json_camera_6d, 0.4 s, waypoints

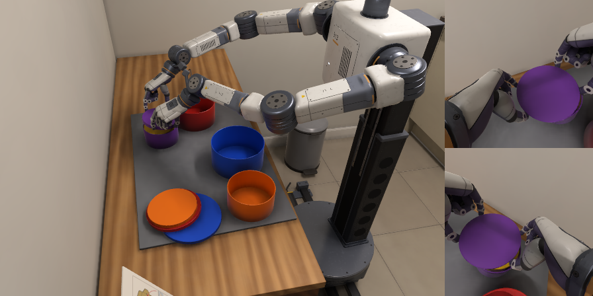R -258 -158 1434, 0 93 36, -92 14 -36, 43, tips 10 8 124, 13 88 125, 6 44 67, -10 41 60, -22 40 54. L -213 -84 1344, -20 61 76, 92 -15 36, 44, tips 9 -6 124, 13 -86 125, 6 -44 67, -10 -42 60, -21 -40 54. Base. Camera 935, -1 -76 -64
{"right": {"position": [-0.258, -0.158, 1.434], "rotation": [0.381, 0.333, -0.863, -0.924, 0.138, -0.355], "gripper": 0.043, "thumb": [0.010, 0.008, 0.124], "index": [0.013, 0.088, 0.125], "middle": [0.006, 0.044, 0.067], "ring": [-0.010, 0.041, 0.060], "little": [-0.022, 0.040, 0.054]}, "left": {"position": [-0.213, -0.084, 1.344], "rotation": [-0.338, -0.777, 0.532, 0.919, -0.151, 0.364], "gripper": 0.044, "thumb": [0.009, -0.006, 0.124], "index": [0.013, -0.086, 0.125], "middle": [0.006, -0.044, 0.067], "ring": [-0.010, -0.042, 0.060], "little": [-0.021, -0.040, 0.054]}, "base": [0.000, 0.000, 0.000]}

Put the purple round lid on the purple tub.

{"right": {"position": [-0.259, -0.163, 1.450], "rotation": [0.389, 0.334, -0.859, -0.921, 0.138, -0.363], "gripper": 0.028, "thumb": [0.016, 0.012, 0.124], "index": [0.015, 0.084, 0.126], "middle": [0.006, 0.044, 0.067], "ring": [-0.010, 0.041, 0.060], "little": [-0.021, 0.040, 0.054]}, "left": {"position": [-0.216, -0.096, 1.370], "rotation": [-0.328, -0.786, 0.523, 0.921, -0.143, 0.363], "gripper": 0.030, "thumb": [0.015, -0.011, 0.125], "index": [0.016, -0.082, 0.126], "middle": [0.006, -0.044, 0.068], "ring": [-0.010, -0.040, 0.061], "little": [-0.021, -0.040, 0.055]}, "base": [0.000, 0.000, 0.000]}
